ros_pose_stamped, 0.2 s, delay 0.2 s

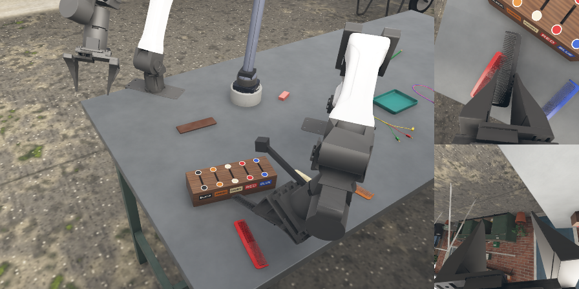R 317 -323 132, 60 14 -79, -48 85 -21, 75. L 469 193 63, -1 -48 -88, -89 40 -21, 27. Camera 942 286 612, -72 -29 -63, -38 92 1
right_pose: {position: {x: 0.3173, y: -0.3226, z: 0.1317}, orientation: {x: -0.273, y: 0.905, z: -0.020, w: 0.326}}
right_gripper: {position: 0.0750}
left_pose: {position: {x: 0.4693, y: 0.1934, z: 0.0625}, orientation: {x: 0.507, y: -0.825, z: 0.210, w: 0.134}}
left_gripper: {position: 0.0265}

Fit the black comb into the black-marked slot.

right_pose: {position: {x: 0.3173, y: -0.3225, z: 0.1316}, orientation: {x: -0.273, y: 0.905, z: -0.020, w: 0.326}}
left_pose: {position: {x: 0.4691, y: 0.1582, z: 0.1153}, orientation: {x: 0.292, y: -0.926, z: 0.237, w: -0.029}}
left_gripper: {position: 0.0165}
